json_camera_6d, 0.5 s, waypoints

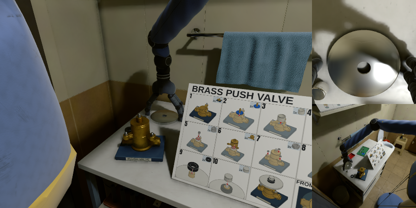R 41 50 983, 4 91 41, 94 10 -33, 152, tips 0 -89 176, 15 88 178, -15 89 178. Camera 1276, -4 -91 -42
{"arm": {"position": [0.041, 0.050, 0.983], "rotation": [0.342, -0.404, 0.848, 0.939, 0.104, -0.329], "gripper": 0.152, "thumb": [0.000, -0.089, 0.176], "index": [0.015, 0.088, 0.178], "middle": [-0.015, 0.089, 0.178]}}

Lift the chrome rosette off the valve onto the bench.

{"arm": {"position": [0.040, 0.039, 0.976], "rotation": [0.341, -0.403, 0.849, 0.939, 0.103, -0.328], "gripper": 0.114, "thumb": [0.000, -0.070, 0.180], "index": [0.015, 0.073, 0.182], "middle": [-0.015, 0.074, 0.182]}}
